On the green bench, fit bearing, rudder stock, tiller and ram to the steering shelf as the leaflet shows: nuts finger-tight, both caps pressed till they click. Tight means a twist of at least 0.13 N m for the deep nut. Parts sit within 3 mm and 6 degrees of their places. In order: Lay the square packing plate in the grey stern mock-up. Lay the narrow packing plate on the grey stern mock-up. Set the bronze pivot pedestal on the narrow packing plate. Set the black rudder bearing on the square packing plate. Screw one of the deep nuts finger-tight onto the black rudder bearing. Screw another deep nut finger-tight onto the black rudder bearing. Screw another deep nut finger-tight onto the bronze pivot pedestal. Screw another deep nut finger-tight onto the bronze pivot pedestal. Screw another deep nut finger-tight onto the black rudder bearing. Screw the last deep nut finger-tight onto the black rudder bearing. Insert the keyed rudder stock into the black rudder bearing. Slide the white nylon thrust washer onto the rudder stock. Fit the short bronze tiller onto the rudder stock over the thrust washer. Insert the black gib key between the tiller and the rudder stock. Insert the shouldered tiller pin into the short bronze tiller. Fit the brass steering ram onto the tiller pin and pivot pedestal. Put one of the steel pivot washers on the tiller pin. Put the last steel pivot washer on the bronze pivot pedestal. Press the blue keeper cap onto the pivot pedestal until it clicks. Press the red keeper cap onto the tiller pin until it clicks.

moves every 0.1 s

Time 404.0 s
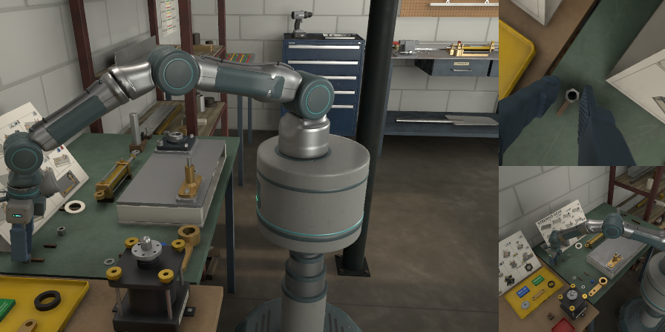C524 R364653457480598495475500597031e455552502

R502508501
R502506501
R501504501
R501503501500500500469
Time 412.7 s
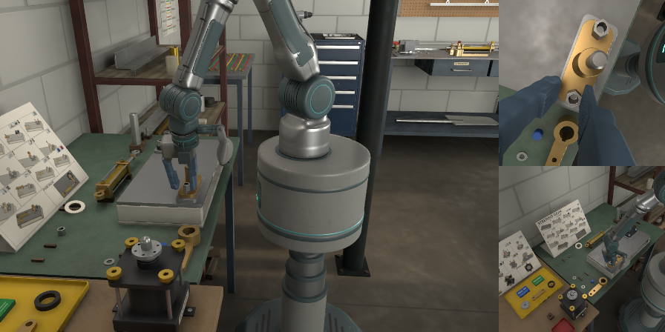C524 R460632503500598521600499502030e502490519

R503496501498487500500
R500499501495476499500
R499499502493468498500
R499499502492462497500
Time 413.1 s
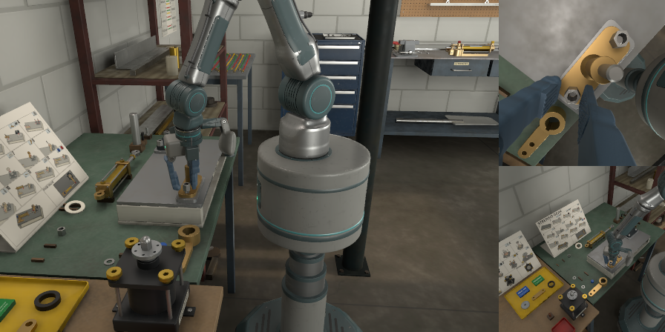C524 R459631503495599513591499541030e505488522

R499499502492460496500
R499499502493460495500
R499499502494465495500
R500500501496472496500
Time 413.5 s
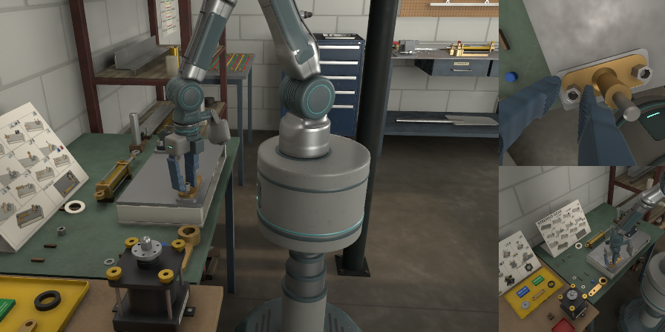C524 R458632504498600502560500580030e504487527

R500501500498483498500
R500502498499494499470
R500501498
R500500500
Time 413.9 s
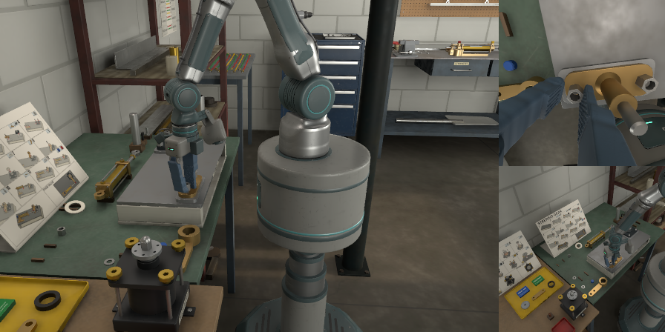C524 R458633503500600500548500588025e503487527

hold
hold
hold
hold
hold
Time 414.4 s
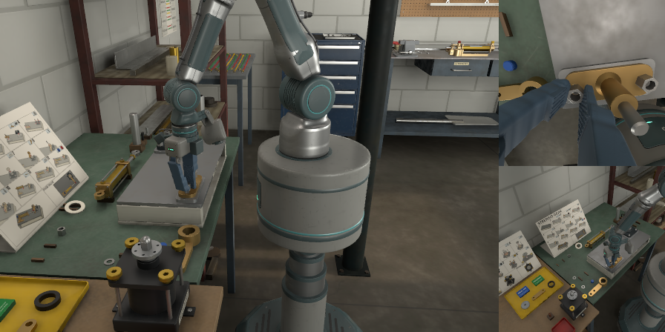C524 R458633503500600501548499588018e502487526

R501499500500521501500
R503499499500542501500
R503499498500550501500
R503499498500550501500
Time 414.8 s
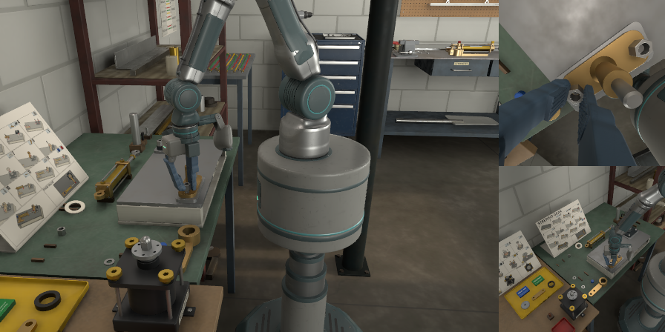C524 R459633502500600500589499546018e503487526

R502499498500550501500
R502499498500549501500
R501499498501549501500
R501499498501550501500
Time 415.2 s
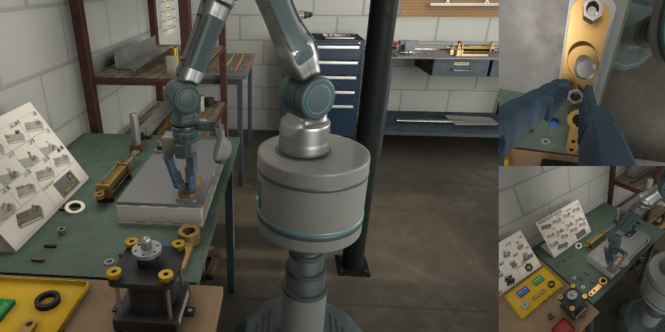C524 R459633500500600500596500473018e503488525

R501499498501550501500
R501499499500546501510
R502499500500529501500
hold
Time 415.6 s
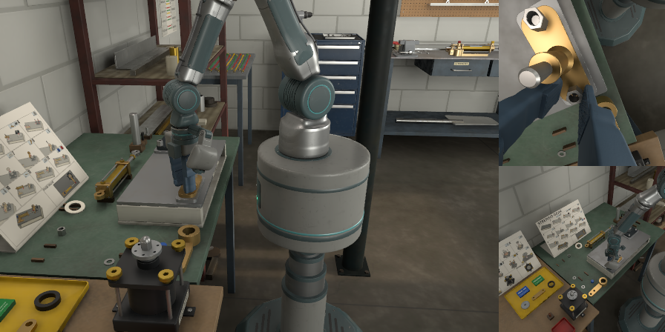C524 R459633499500600500568500427028e502488525

hold
R501499501500496500500
R503499501500477500500
R505499502500456500500
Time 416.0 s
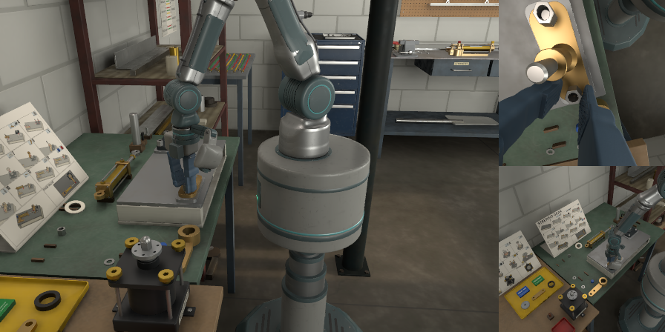C524 R459633499500600500584500445028e503488525

R505498505500446500500
R503498507500444500500
R501498507499445499500
R500499506500445499500
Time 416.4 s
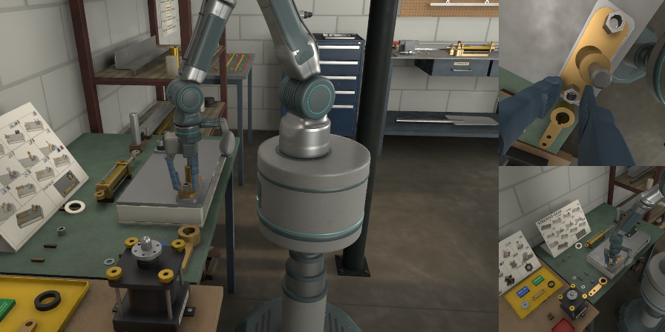C524 R460633502500600500597500526028e504487526

R498499506500445500500
R497499505499445500500
R496499504499445500500
R496499502500449500472
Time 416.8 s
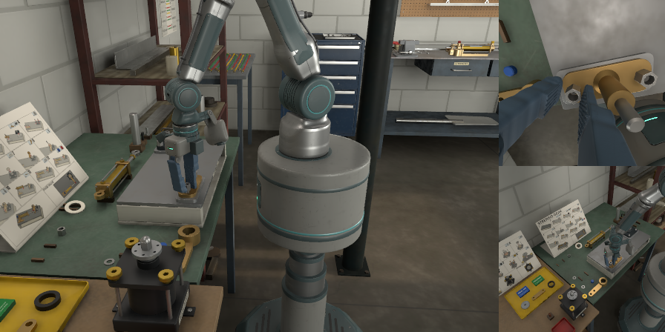C524 R458633503500600500546500589028e503487527

R497499500500468500500
R499499500500489500500
hold
hold
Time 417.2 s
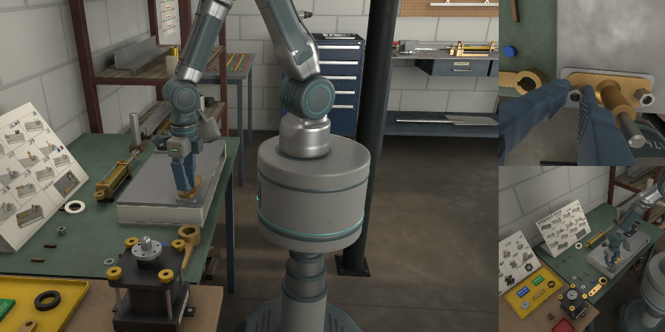C524 R458633503500600500528500596018e502488527

R501499501500500501500
R501499501500504501500
R502499500500524501500
R504499499500544501500
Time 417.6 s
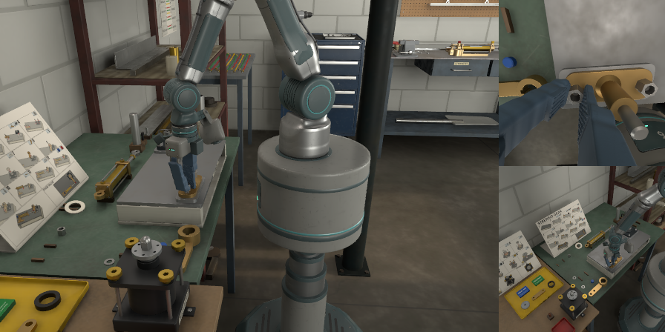C524 R458633503500600501551500586018e502487526

R504499498500553501500
R504499497500555501500
R503499497500555501500
R503499497500555500500
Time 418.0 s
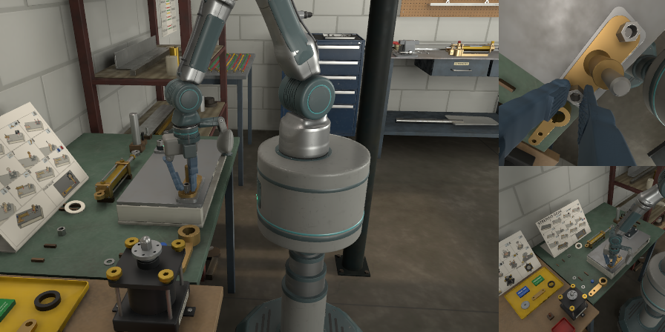C524 R459633501500600501598500521018e503487526

R502499497500555500500
R501499497500555501500
R501499497500555501500
R500499498500552500510
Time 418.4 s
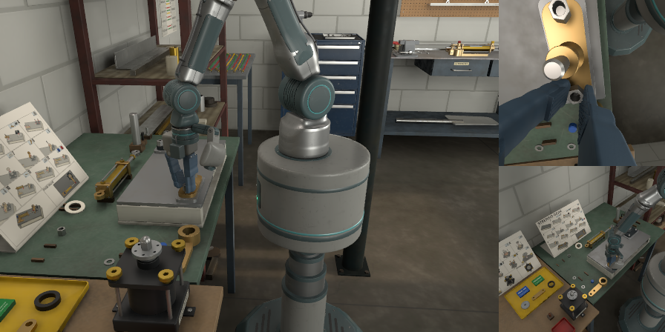C524 R458633500500600500581500442018e502488525

R501499499500532500500
R501499500500511501500
hold
R501499501500496500500
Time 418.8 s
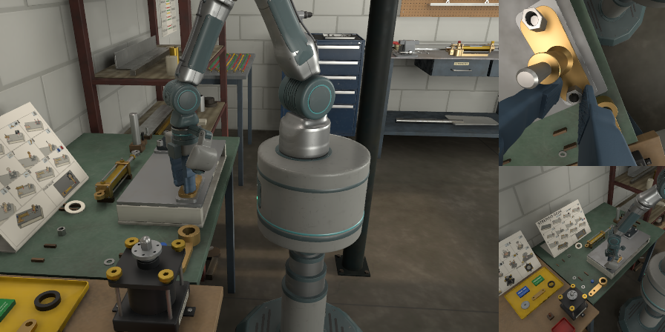C524 R458633499500600500569500428028e502488525

R504499502500476500500
R506499503500456500500
R506498504500446500500
R503497506499445500500
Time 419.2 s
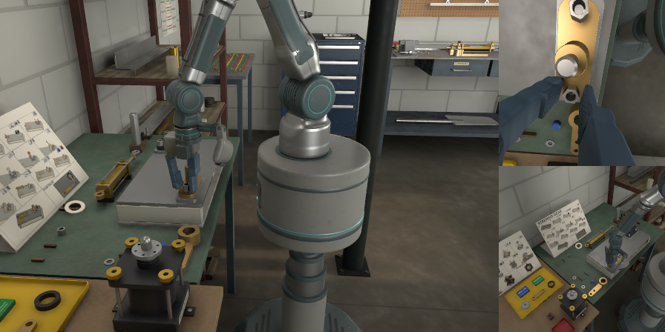C524 R460633500500600501599500485028e503487525

R500498507499445500500
R499499507500445500500
R499499506500445500500
R498499505500445500500
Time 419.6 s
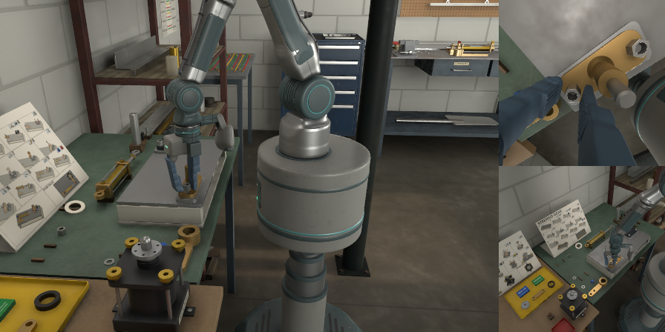C524 R459633503500600500578500563028e503487526

R496499504500445500500
R495500501500449500472
R497500500500468500500
R499499500500489500500
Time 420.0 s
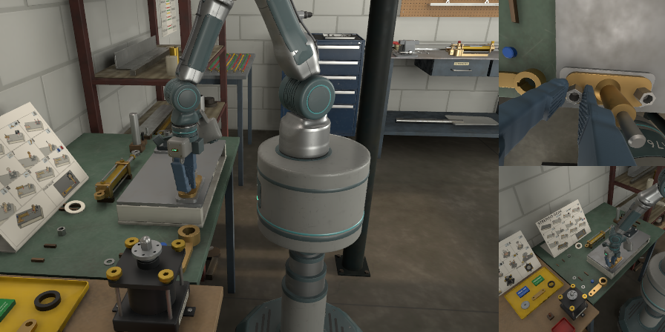C524 R458633503500600500528500596019e502488527

hold
hold
hold
R502499500500523501500
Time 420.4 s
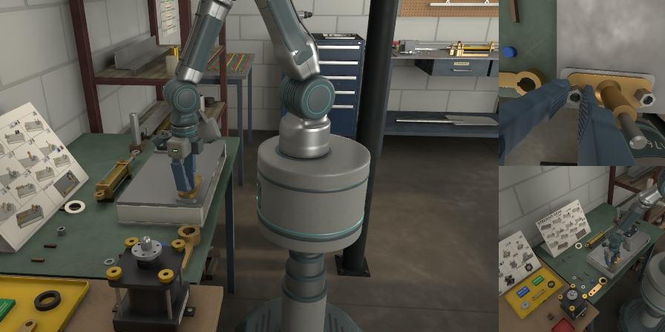C524 R458633503500600501533499595018e502488526

R504498499500546501500
R504498498500555501500
R504498498500555501500
R503498498500555501500
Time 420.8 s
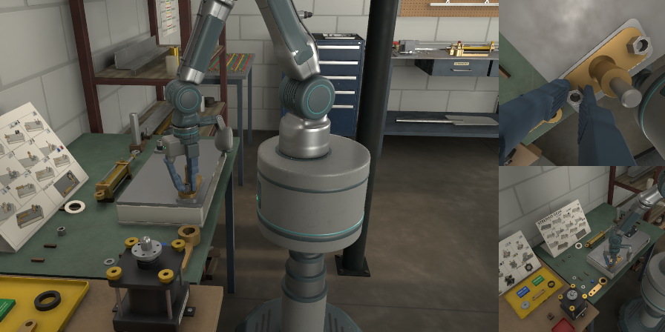C524 R459633502500600501591500540018e503487526

R503498497500555501500
R502498497500555501500
R501498497500555501500
R501498498500555501500
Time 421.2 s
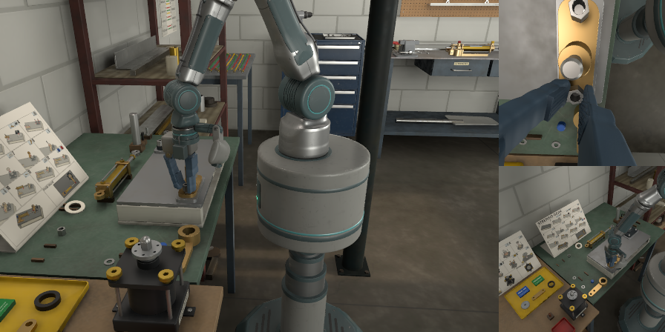C524 R459633500500600500591500459018e502488525

R500498498500551501510
R501498500500532500500
hold
R502498501501501501500
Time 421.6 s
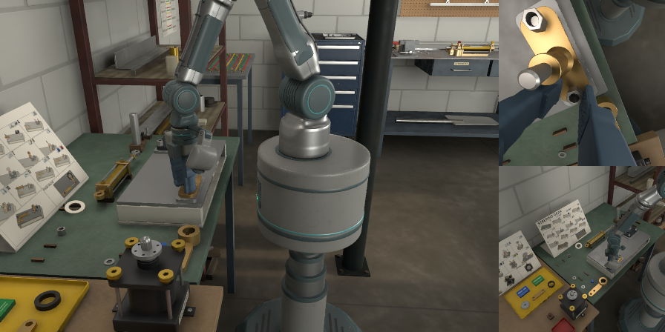C524 R458633499501600500569500427028e502488525

R502499501501496501500
R504499501500478500500
R505499502499459500500
R505498504499450500500
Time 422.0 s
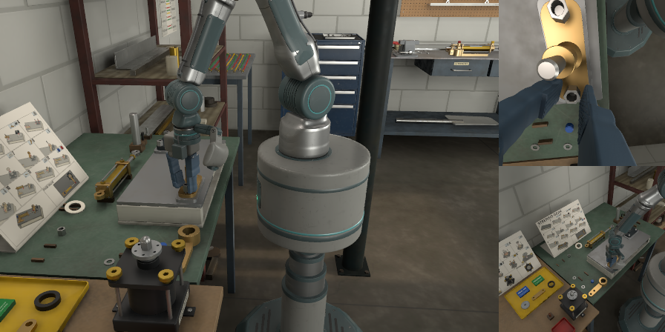C524 R460633500500600500588500453028e503488525

R503497506500448500500
R501498507500448500500
R500499507500448499500
R499500506500449499500
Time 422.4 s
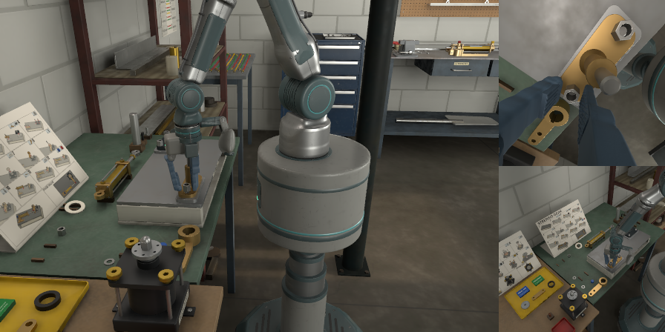C524 R460633502500600500592500539028e503487526

R498500505500449500500
R496500503499448500500
R496499502499452500472
R498499501500470500500
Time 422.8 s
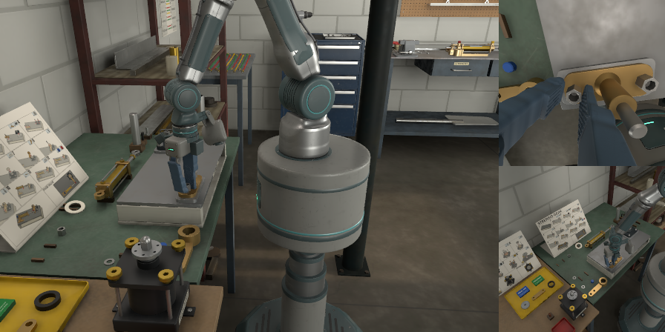C524 R458633503500600500544500590020e502487527

hold
hold
R501499501500504500500
R502499500500522501500
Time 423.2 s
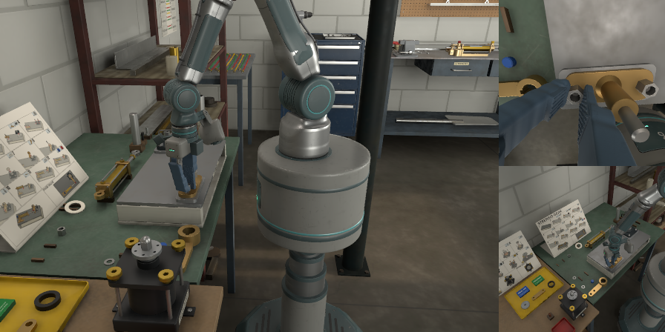C524 R458633503500600500546499589018e502488526

R504499499500542501500
R504499498500551501500
R503499498500551500500
R503499498500551500500
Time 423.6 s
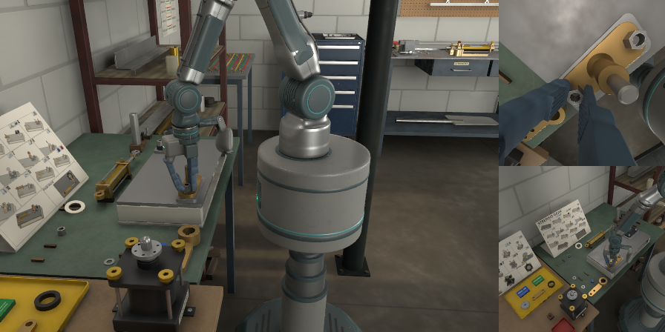C524 R459633502500600501594500533018e502488526

R502499498500552501500
R502499498500552501500
R501499498500552501500
R501499498500552500500
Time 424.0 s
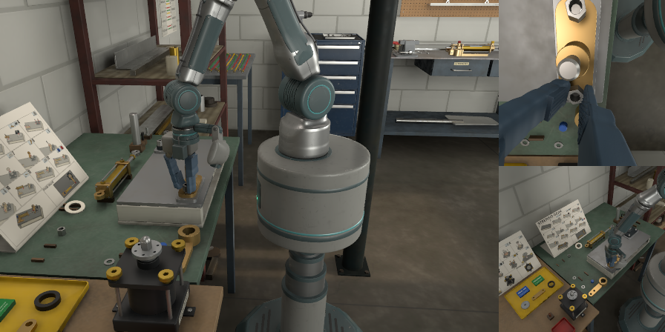C524 R459633500500600500590500457018e502488525

R501499498501548500510
R501498500501530500500
hold
R502499501500501501500
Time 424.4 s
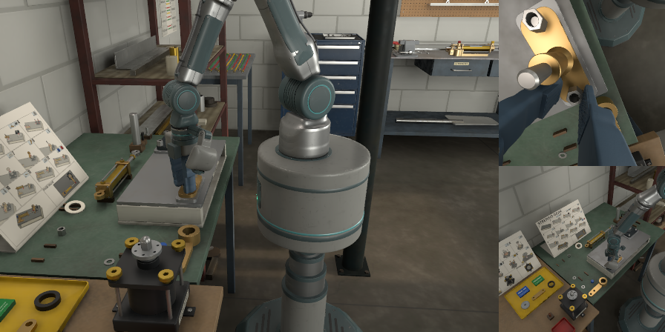C524 R458633500501600500569500427028e502488525

R502499501500496501500
R503499501500476500500
R505499502499455500500
R505498505499446500500
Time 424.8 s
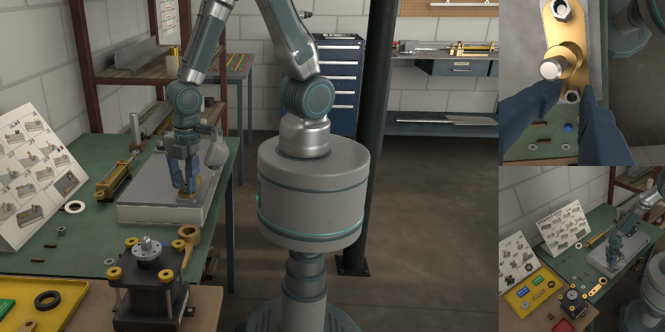C524 R460633500500600500594500465028e503488525

R503496507500445500500
R501497507500445500500
R500499506500445499500
R498500506500445499500
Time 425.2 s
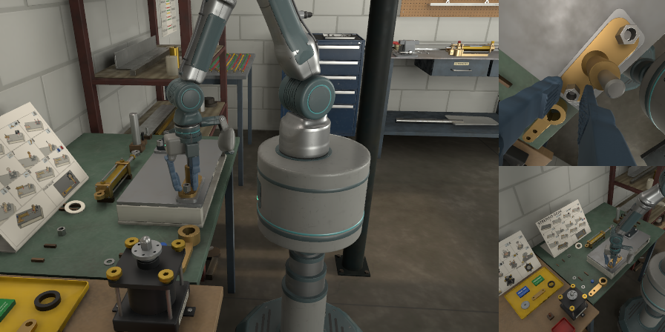C524 R460633503500600500589500546028e503487526

R497500505500445500500
R496500503499445500500
R496500501500449500472
R497499501500468500500
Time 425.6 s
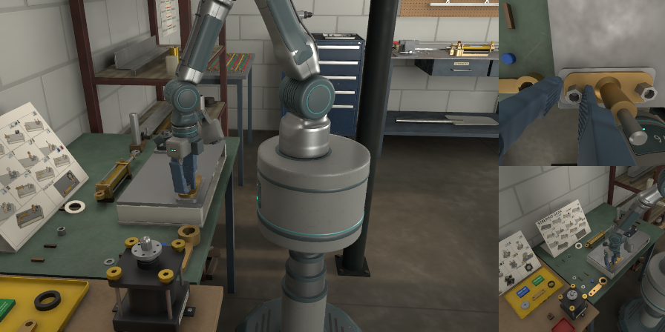C524 R458633503500600500532500595025e502488527

R500499500
hold
hold
hold
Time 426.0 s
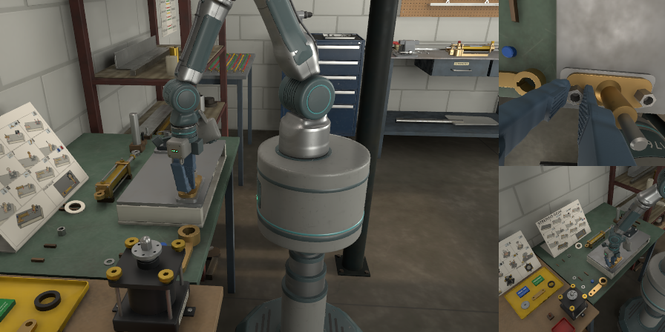C524 R457633503500600501529499596018e502488526

R503499500500523501500
R504499499500546501500
R504499499500555501500
R504498498500555501500
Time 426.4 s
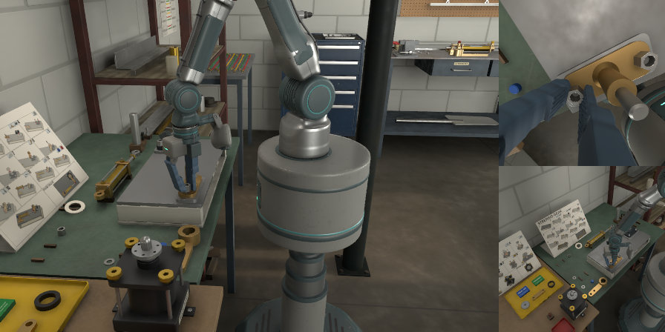C524 R458633502500600501575500566018e502488526

R503498498500555501500
R503499498500555500500
R502499498500555500500
R502498498500555501500
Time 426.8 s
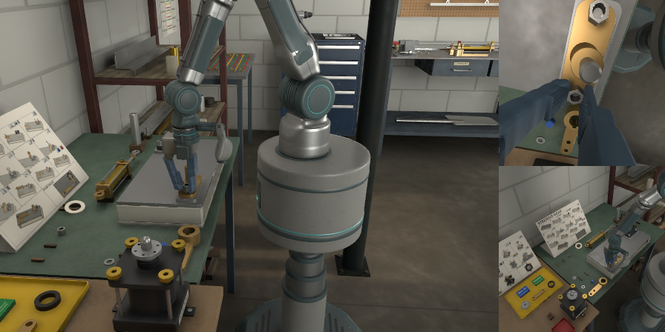C524 R459633500500600500598500479018e502488525

R501498498500555501500
R501498498501552500510
R501498500501532500500
R502498501500511501500
